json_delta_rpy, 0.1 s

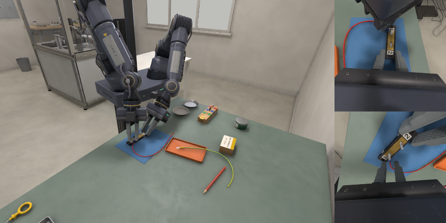R 454 -355 37, 25 -23 -94, 67 74 -1, 18. L 437 -278 20, 3 -74 -67, -100 -4 0, 24. Camera 934 -650 489, -60 61 -51, 70 71 2

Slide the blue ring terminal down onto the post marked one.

{"right": {"position": {"x": -0.6, "y": 1.5, "z": 5.9}}, "left": {"grip": 0.00}}
